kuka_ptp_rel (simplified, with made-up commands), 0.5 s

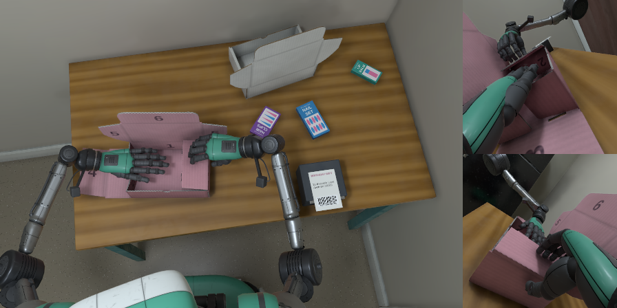R joints 36 24 -15 85 92 -83 -67, 511 -89 890, 2 50 -87, 6 86 50, 52, tips 15 13 125, 21 80 125, 4 80 125, -12 81 122, -28 83 109. L joints 46 35 -43 70 115 -75 -81, 497 107 806, -12 -46 -88, -3 88 -47, 28, tips 52 -106 74, 27 -143 97, 5 -153 102, -18 -145 97, -40 -123 85. Torso joints 238. Base. Camera 127 -153 2111, 31 -1 -95, -5 -100 0

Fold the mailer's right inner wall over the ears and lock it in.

R: PTP_REL {A1 0.43, A2 0.01, A3 -0.73, A4 0.09, A5 -0.93, A6 0.01, A7 0.73}
R: GRIP(52.6)
L: PTP_REL {A1 -0.04, A2 0.06, A3 0.04, A4 0.04, A5 0.05, A6 -0.02, A7 -0.04}
L: GRIP(29.6)
L: SET_thumb({thumb_x 1.8, thumb_y 1.1, thumb_z 0.5})
